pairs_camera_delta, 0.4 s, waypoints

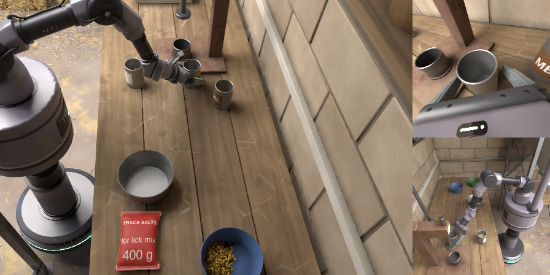R -60 -268 1532, 48 -8 88, 74 57 -35, 110. Camera 1934, 8 -60 -80

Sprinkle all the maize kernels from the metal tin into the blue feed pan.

position x=-56 y=+3 z=-114
